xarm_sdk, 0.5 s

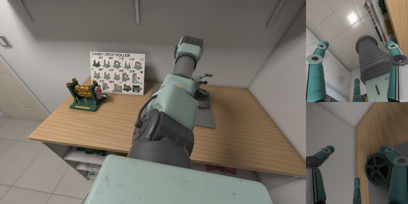R -202 -854 106, -78 -50 -37, 31 20 -93, 121, tips 0 -69 147, 59 34 147, -59 34 147. L 452 11 433, 0 0 -100, 0 -100 0, 142, tips 0 82 147, 71 -41 147, -71 -41 147. Base. Head -80 42. Camera 38 -86 584, 13 -73 -67, -98 -18 0
right.set_servo_cartesian([-202.2, -854.1, 105.9, -111.8, 0.1, 122.5])
right.set_gripper_position(726)
right.move_thumb(0.0, -69.2, 147.0)
right.move_index(59.3, 34.2, 146.6)
right.move_middle(-59.3, 34.2, 146.5)
left.set_servo_cartesian([451.9, 11.2, 432.8, -179.9, 0.1, 0.0])
left.set_gripper_position(850)
left.move_thumb(0.0, 82.0, 146.6)
left.move_index(71.1, -41.0, 146.5)
left.move_middle(-71.1, -41.0, 146.5)
base.move(0.0, 0.0, 0.0)
head.move(-79.9, 42.1)

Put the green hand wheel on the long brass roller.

right.set_servo_cartesian([-201.8, -851.5, 66.3, -111.8, 0.1, 122.5])
right.set_gripper_position(655)
right.move_thumb(0.0, -59.7, 147.0)
right.move_index(51.8, 30.2, 146.6)
right.move_middle(-51.8, 30.2, 146.5)
left.set_servo_cartesian([452.1, 10.9, 432.8, -179.9, 0.1, 0.0])
base.move(0.2, 0.0, 0.0)
head.move(-79.8, 42.1)
